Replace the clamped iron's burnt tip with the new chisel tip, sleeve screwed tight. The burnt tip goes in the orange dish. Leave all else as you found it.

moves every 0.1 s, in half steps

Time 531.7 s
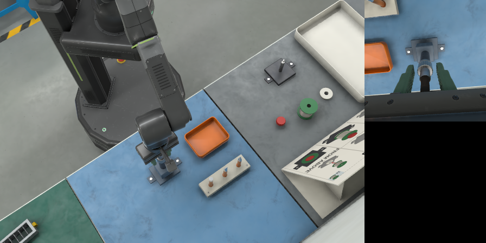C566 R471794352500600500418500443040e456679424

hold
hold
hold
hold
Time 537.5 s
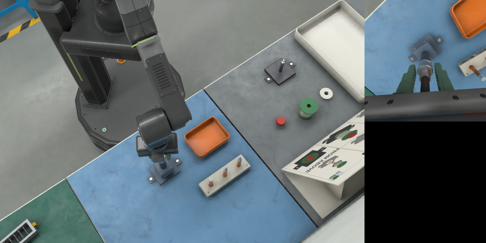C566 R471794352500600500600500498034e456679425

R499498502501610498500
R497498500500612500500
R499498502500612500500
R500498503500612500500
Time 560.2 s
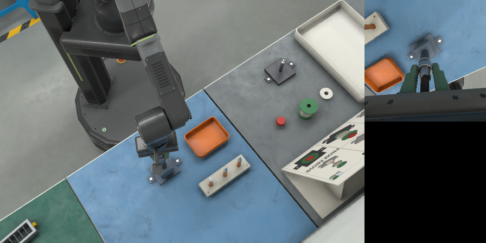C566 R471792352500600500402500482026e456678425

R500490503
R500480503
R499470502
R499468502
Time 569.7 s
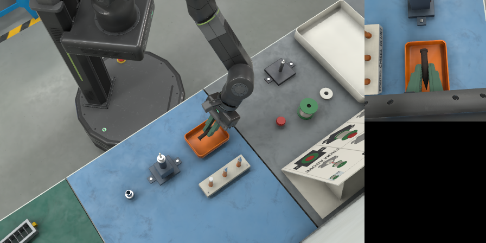C566 R506811379460587470439500579011e492689441

hold
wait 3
R496498502
hold
hold
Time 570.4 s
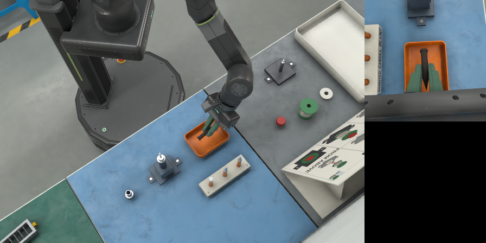C566 R506811379460587470439500579011e492689441

hold
R497516500
R497536500
R497544500
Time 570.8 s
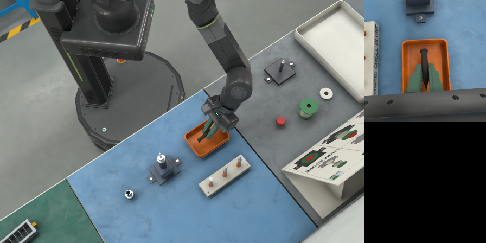C566 R505817378460587470439500580011e494692439

R499538502
R498528503
R498518503500500500517
hold
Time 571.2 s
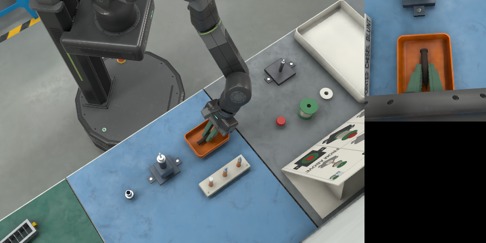C566 R505823379460587470439499579011e496696437

hold
hold
R499498502
hold
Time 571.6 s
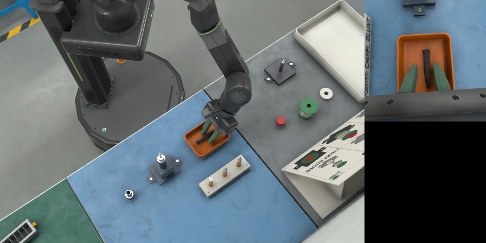C566 R505822379460587470439500579028e496696437

hold
hold
hold
hold
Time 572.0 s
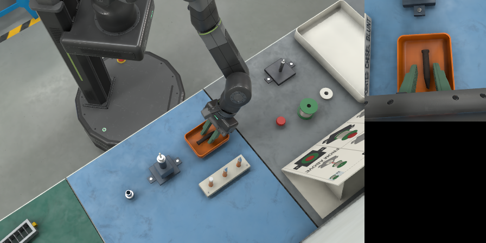C566 R505822379460587470439500579028e497696437

hold
R499476502
R498452499501500498504
R503440492504500495500
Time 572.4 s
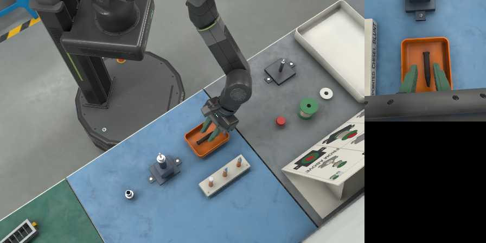C566 R505816378461587471439500579028e495693438

R508440479507498490500
R520438455512496484500
R526436433517494480500
R532442417517494480500
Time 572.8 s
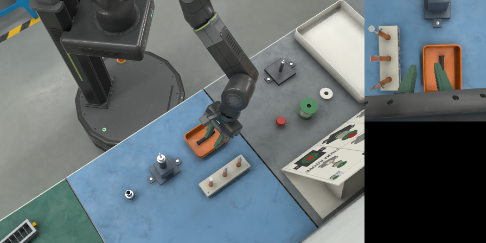C566 R510803367473594478436500577032e487687437

R534452411517494480500
R536466412517494480500
R532478417518494478500
R524492446518494478500
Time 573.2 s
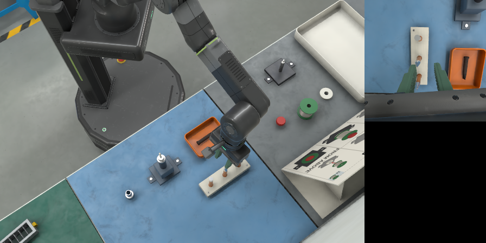C566 R517797348488599490433499574032e484694426

R513502475517494480500
R505504496514496483500
R503504502511498488500
R500502503506498492500
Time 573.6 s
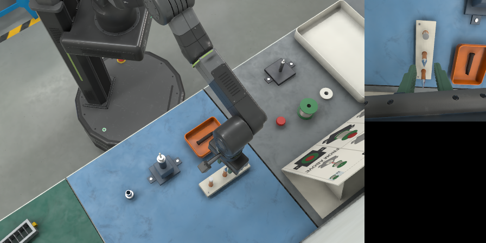C566 R519798347499600500431499572032e482698421

hold
hold
hold
R499520502
R500544500
